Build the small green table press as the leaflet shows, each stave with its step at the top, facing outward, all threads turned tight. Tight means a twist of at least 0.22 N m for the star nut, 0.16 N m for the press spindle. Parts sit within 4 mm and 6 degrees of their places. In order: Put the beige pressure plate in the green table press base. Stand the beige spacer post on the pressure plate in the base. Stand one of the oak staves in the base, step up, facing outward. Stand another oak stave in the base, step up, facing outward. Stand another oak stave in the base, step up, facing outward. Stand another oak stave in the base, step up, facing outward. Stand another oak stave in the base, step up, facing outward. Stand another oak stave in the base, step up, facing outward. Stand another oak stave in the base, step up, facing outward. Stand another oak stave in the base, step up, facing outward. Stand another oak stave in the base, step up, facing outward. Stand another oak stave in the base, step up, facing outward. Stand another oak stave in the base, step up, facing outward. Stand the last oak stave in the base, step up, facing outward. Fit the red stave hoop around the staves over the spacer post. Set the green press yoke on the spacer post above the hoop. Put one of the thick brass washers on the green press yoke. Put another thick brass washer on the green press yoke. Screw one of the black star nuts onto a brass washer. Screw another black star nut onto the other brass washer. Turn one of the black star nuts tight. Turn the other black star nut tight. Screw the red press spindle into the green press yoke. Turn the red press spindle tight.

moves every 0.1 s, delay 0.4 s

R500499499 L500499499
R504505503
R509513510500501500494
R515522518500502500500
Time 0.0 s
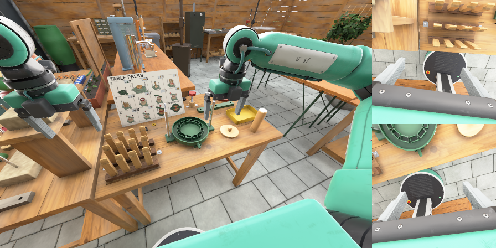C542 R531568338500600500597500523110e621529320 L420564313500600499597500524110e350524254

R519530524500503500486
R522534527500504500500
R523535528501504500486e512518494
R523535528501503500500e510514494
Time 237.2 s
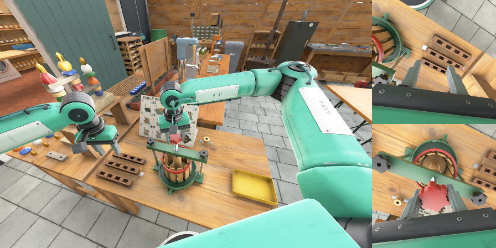C542 R487602338500600499401500484050e579539344 L424604323500600500400500496051e349560269

R500500502500532499500
R500500502500517500514
R500499502500507500500
R501499500
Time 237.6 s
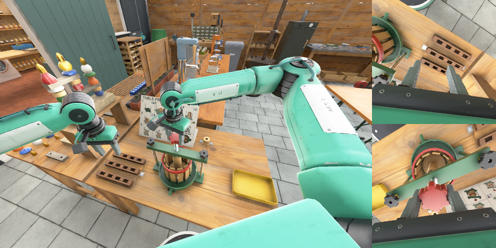C542 R487602338500600500420500560050e579536343 L424605323500600500400500496051e349560269

hold
R501499498500488500500
R501499498500466500500
R501500499500451500500
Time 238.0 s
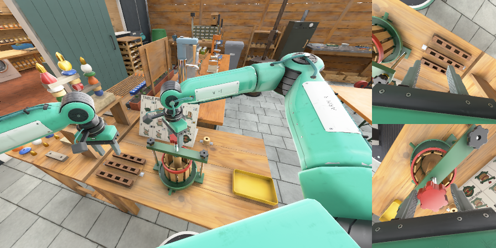C542 R487602338500600500442500581064e579534342 L424604322500600500400500496051e350560268

R501500500500446500500
R501499500500445500500
R501499499500445501500e500506501
R501499499500445501500
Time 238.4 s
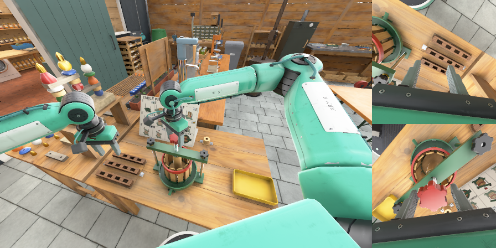C542 R487602338500600500425500566064e579535343 L424604322500600500400500496051e350560268

R501499499500445500500
R501500499500445500500
R500500499500445501500
R501499499500446501500e500506501
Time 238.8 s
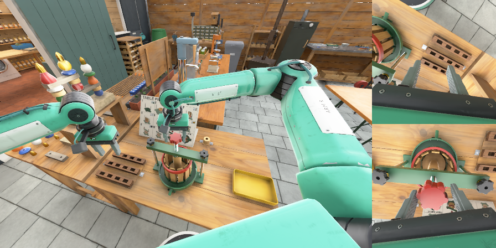C542 R487602338500600500400500491064e579538343 L424604322500600500400500496051e350560268

R501499498500446500500
R501499499500445500500
R500500499500445500500
R501500499500445500500e500506501
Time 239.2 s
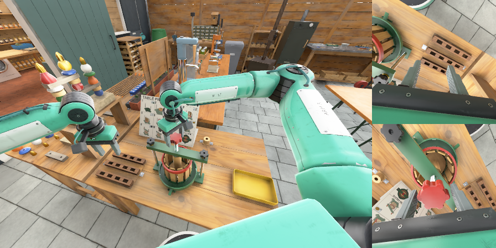C542 R487602338500600500438500421064e580542344 L424604322500600500400500496051e350560268

R501499499500445501500
R501499499500445501500
R501499499500445500500
R501499499500446500500e498505501
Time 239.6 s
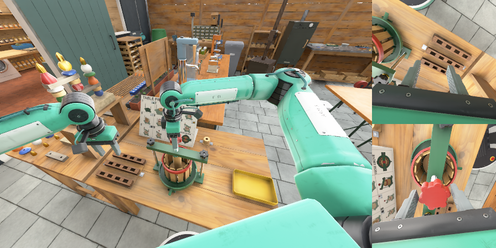C542 R487602338500600500515500401064e580545344 L424605322500600500400500496051e350560268

R500499499500446500500
R501500499500445500500
R501500499500445500500
R501499499500445500500e499502500
